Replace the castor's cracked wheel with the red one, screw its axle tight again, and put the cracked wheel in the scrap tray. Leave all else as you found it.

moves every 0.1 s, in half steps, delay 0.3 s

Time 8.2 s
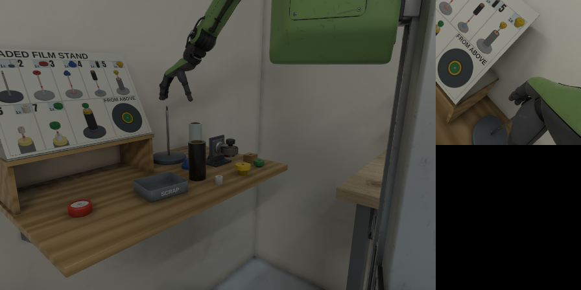C514 R466527521500600500410500543096t515488623i521606624m504606625r487607622e532426489

hold
Rm500498500
Ri498500500m500481499r500489501
Ri496500500m500456485r500458494
Ri495500500m502445462r502437467
Rm502460457r503450448
Ri498500500m502483470r502479458
Rm501496487r501496480
Rm500499494r500499493
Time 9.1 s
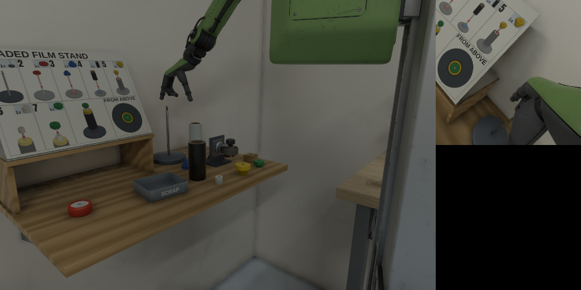C514 R466527521500600500410500543076t515488623i517605624m505552599r488550602e532426489

Rm500500495r500500495
Rr500501496 B495500500
B482500500
B466500500
B456500500
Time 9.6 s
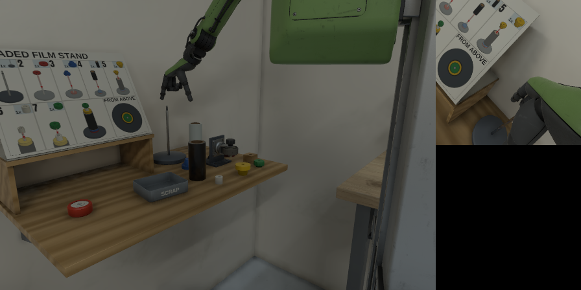C514 R466528521500600500410500543072t515488623i515605624m506544575r490540567e532426489

B455500500
B464500500
B479500500
hold
hold
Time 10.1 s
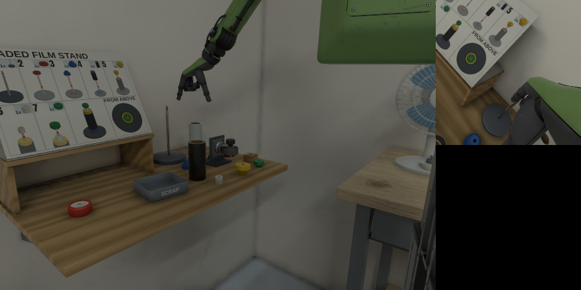C514 R485527513499600500410500543072t515488623i515606624m506544574r490540566e547426482

hold
hold
hold
hold
hold
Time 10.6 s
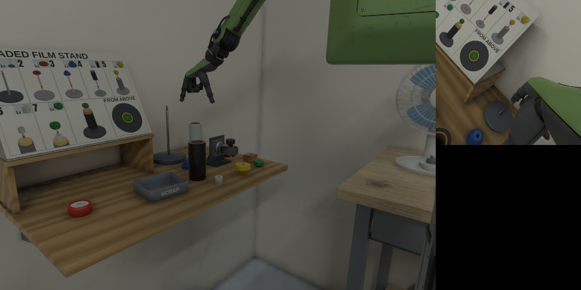C514 R485528512500600500409500543072t515488623i515606624m506544574r490540566e552426480

hold
hold
hold
R518498501499504506500t500505501i500496501
R534502505498512512500t500512501i500489501
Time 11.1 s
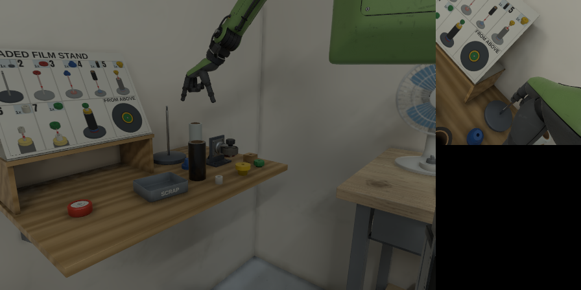C514 R486528512500600500410500543072t515488623i515606624m506544574r490540566e552426480

R559506510497520521500t500512501i500488501
R577508511497526530500t500513500i500487500
R583508507497530535500t500512500i500487500
R579512503496532537500t500506500i500493500
R564516499499532534500
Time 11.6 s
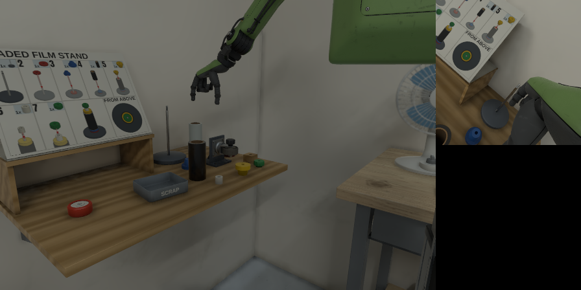C514 R494528513488599499415491552054t515500624i515593625m506544574r490540566e563427484

R550522501501532531500t500508500i500492500
R539526504501536526500t501529496i502472496m500500497r500500498
R532528504503540523500t500505500i500494500m500499500r500500499
R526532507504546518500t500494500i499508500m500500501r500500501
R518538508500550509500r500500501
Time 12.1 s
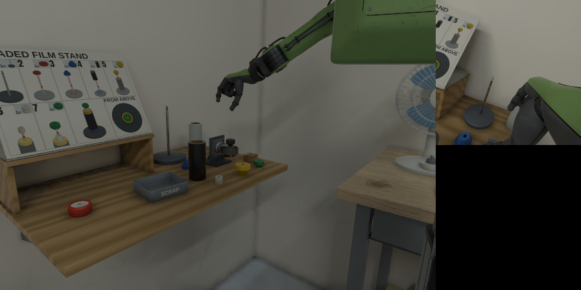C514 R511532515459591506441468574034t515512624i516579625m506544574r490540566e605454488

R509542509495554502500
R499544511486558492500
R496544511477558485500
R496540511471554479500
R499534511467550477500
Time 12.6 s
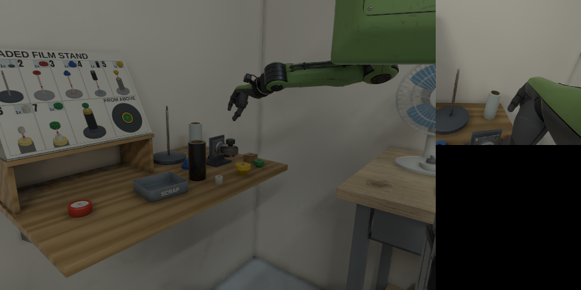C514 R516541518458587525482465592035t515513624i515581625m506544574r490540566e616499473

R500530509466542479500
R502522505470534481500
R503514504478524486500
R502508501486514492500
hold
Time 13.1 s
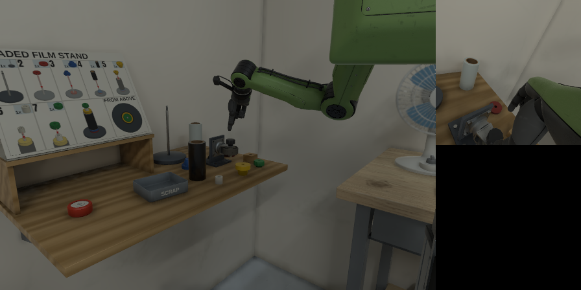C514 R515552519484598511520493598035t515512624i515581625m506544574r490540566e588523462

R502500501498502499500
hold
R502500501
hold
hold
